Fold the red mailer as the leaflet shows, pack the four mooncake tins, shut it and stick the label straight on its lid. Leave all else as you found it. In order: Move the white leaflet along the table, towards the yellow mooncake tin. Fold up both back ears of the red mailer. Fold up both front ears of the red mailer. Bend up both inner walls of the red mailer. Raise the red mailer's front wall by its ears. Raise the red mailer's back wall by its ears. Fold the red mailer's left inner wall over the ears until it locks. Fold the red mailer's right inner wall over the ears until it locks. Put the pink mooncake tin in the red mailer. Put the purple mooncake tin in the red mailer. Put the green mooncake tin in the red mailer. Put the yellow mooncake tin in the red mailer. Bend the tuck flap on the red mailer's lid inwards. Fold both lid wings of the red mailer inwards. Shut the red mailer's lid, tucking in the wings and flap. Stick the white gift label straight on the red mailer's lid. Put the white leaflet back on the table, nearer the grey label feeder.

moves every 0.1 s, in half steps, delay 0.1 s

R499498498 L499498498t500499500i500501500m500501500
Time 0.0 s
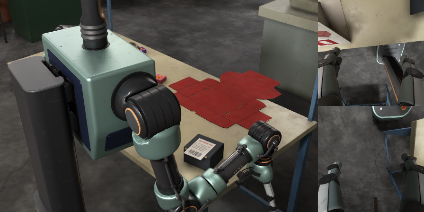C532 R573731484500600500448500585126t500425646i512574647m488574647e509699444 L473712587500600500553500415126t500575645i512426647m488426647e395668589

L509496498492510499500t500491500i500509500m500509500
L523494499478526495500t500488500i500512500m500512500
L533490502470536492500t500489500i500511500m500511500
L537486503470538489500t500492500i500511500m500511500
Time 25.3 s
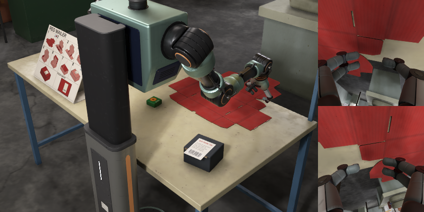C532 R615746663513591538438478575044t500469629i512530630m488530630e552691582 L559746731539592505438522575044t500531630i512470630m488470631e480689671

L499496498
R499496496
hold
hold
hold
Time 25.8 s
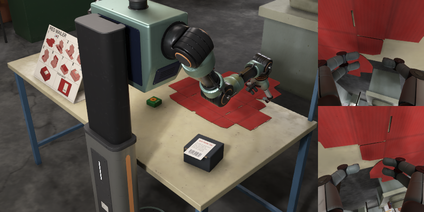C532 R615745663513591538438478575044t500469629i512530630m488530630e552691582 L559746731539592505438522575044t500531630i512470630m488470631e480689671

R498526501 L500524500
R498552501 L500550500500500497500
R499556498 L500556497
R499546498 L499546498
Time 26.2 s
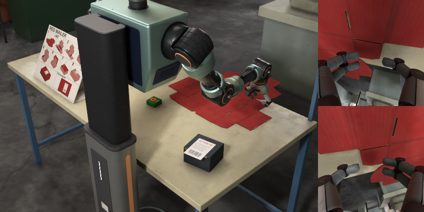C532 R615753663513592538438478575044t500469629i512530630m488530630e553691582 L559753731540591505438523575044t500531630i512470630m488470631e481688671

R499532498 L499530498
R497518497 L497518497
R497506497 L497508497
hold
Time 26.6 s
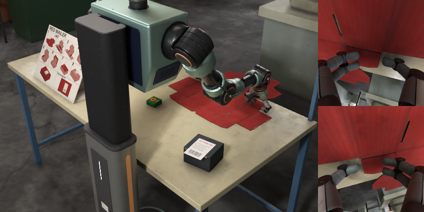C532 R615759663513591538438478575044t500469629i512530630m488530630e555690583 L559760731540591505438523575044t500531630i512470630m488470631e482687672

R499498498
hold
hold
R499500498 L499498498
R499502498 L499502498
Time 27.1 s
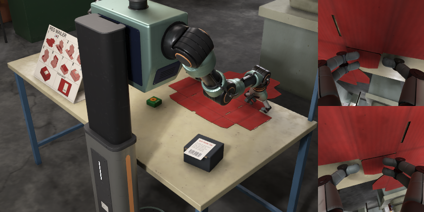C532 R615760663513591538438478575044t500469629i512530630m488530630e555690583 L559760731540591505438523575044t500531630i512470630m488470631e482687672

hold
L499500496t500501500
hold
hold
R492498496500500503500t500499501 L497498487498500501500
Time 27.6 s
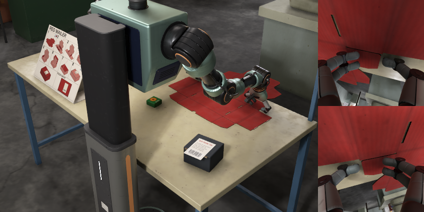C532 R615760663513592538438478575043t500469629i512530630m488530630e555689583 L559760731540591506438523575044t500531629i512470630m488470631e482686672

R485498492498500504500 L497498474498500504500
R488498479497498505500 L496498464497500505500t500501501
R495498465494496508500 L497498456494500508500
R501500457492496509500 L499498452492502509500
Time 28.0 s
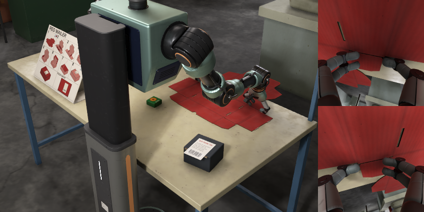C532 R613760662511592537438477575044t500469629i512530630m488530630e554691582 L559760727538592504438522575044t500531629i512470630m488470631e481689669

R503500453492496509500 L497498450491502511500
R503500453491494511500 L497498450491502511500
R501498455492494512500 L497498450491500511500
R503498453492496512500 L499500452491500511500
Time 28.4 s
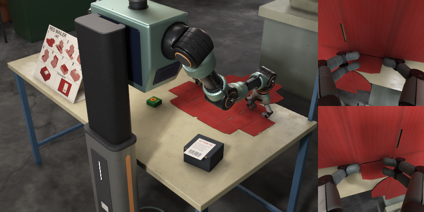C532 R613760652503595531437478574044t500469629i512530630m488530630e556692578 L558760717531595498437522574045t500532630i512470630m488470631e482691664

R501498455491496511500 L499500452492502509500t500499500
R501500455491494511500 L496500451492502509500
R499500459492494509500 L498498454491502508500
R498498473 L498498470494500505500
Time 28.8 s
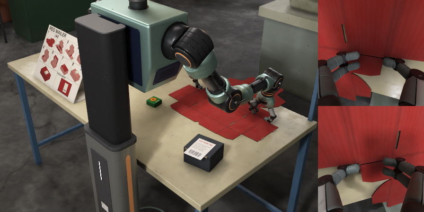C532 R613760641493597524436477573044t500469630i512530630m488530630e559693574 L557760705523597491436522573044t500531630i512470630m488470631e483693659

L499498490497500503500
L499498498
hold
R501498502499500498500 L501498502503500500500
